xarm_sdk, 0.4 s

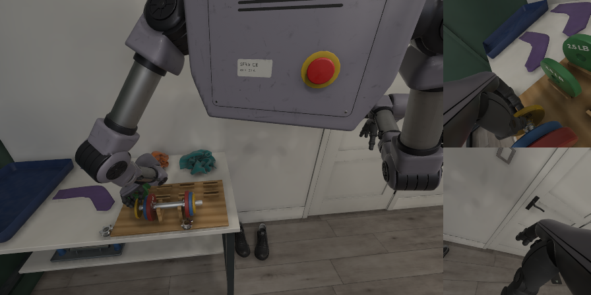R 531 -362 1147, 0 0 -100, 100 0 0, 96, tips 15 -12 123, 26 105 124, 5 106 125, -16 106 122, -40 102 103. L 118 561 926, 1 -7 -100, 32 -95 7, 9, tips 15 -35 124, 21 -59 126, 5 -58 125, -12 -56 122, -29 -53 109. Base. Camera -405 -18 1590, 82 28 -51, 31 -95 -2
right.set_servo_cartesian([530.8, -361.7, 1146.8, -180.0, 0.0, 90.0])
right.set_gripper_position(850)
right.move_thumb(15.0, -12.0, 123.1)
right.move_index(25.9, 105.4, 124.4)
right.move_middle(5.0, 106.3, 125.3)
right.move_ring(-16.1, 106.2, 121.7)
right.move_little(-39.7, 102.0, 103.2)
left.set_servo_cartesian([118.1, 561.4, 926.2, 176.2, 0.6, 18.6])
left.set_gripper_position(75)
left.move_thumb(15.4, -35.1, 123.9)
left.move_index(21.5, -59.0, 126.2)
left.move_middle(5.0, -58.2, 125.4)
left.move_ring(-11.6, -56.3, 122.1)
left.move_little(-29.3, -52.7, 108.9)
base.move(0.0, 0.0, 0.0)

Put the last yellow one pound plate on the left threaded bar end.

right.set_servo_cartesian([530.8, -361.6, 1146.8, -180.0, 0.0, 90.0])
left.set_servo_cartesian([117.5, 562.5, 932.4, 175.6, 0.5, 18.9])
left.set_gripper_position(131)
left.move_thumb(15.3, -31.0, 123.9)
left.move_index(22.0, -63.2, 125.7)
left.move_middle(5.0, -62.7, 125.4)
left.move_ring(-12.1, -61.9, 122.1)
left.move_little(-30.5, -58.9, 108.9)
base.move(-0.1, 0.1, 0.0)
